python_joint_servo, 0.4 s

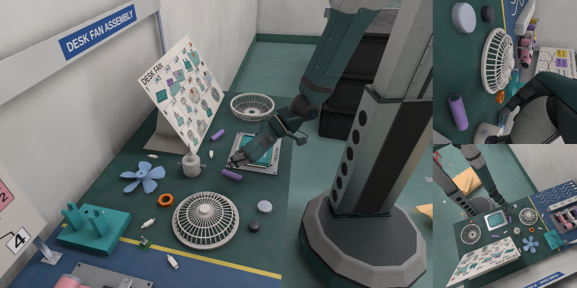R joints 76 94 68 -41 -62, 195 -645 82, -39 -64 -66, 85 -52 0, 19, tips 15 23 124, 15 71 126, 6 44 75. Torso joints 939. Base. Camera 778 -685 608, -78 -2 -63, 1 100 -4
arm.servo_j([1.330, 1.647, 1.193, -0.711, -1.080])
arm.gripper.move(0.019)
arm.move_thumb(0.015, 0.023, 0.124)
arm.move_index(0.015, 0.071, 0.126)
arm.move_middle(0.006, 0.044, 0.075)
torso.move(0.939)
base.move(0.000, 0.000, 0.000)

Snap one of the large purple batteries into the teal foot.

arm.servo_j([1.331, 1.719, 1.100, -0.689, -1.080])
arm.gripper.move(0.020)
